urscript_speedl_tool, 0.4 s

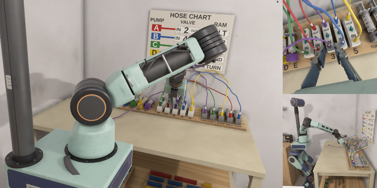R 210 424 1179, 16 81 57, 96 0 -28, 28. Camera 1295, 2 31 95, 100 -7 0

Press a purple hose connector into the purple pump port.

speedl(in_tool([-0.008, -0.057, -0.192, 0.03, -0.48, 0.22]), a=5)
rq_move(194)
